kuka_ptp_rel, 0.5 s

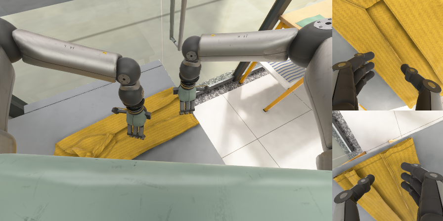R joints 87 17 -109 93 -72 -1 -25, 485 -65 86, -6 -1 -100, -98 -18 6, 54, tips 0 -37 145, 23 35 147, 0 35 147, -23 36 147. L joints 88 31 -112 123 -72 -8 -10, 355 128 95, -10 1 -99, 98 -17 -10, 55, tips 0 37 145, 23 -35 147, 0 -35 147, -23 -35 147. Torso joints 806. Base. Head 3 62. Camera 120 4 714, 47 2 -88, 5 -100 0

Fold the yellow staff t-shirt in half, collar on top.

R: PTP_REL {A1 -1.26, A2 2.55, A3 0.85, A4 4.81, A5 -0.17, A6 -3.65, A7 19.77}
R: GRIP(57.2)
L: PTP_REL {A1 1.35, A2 -7.05, A3 0.81, A4 -13.08, A5 0.30, A6 4.47, A7 -17.93}
L: GRIP(57.9)
SET_torso({t1 1.5})
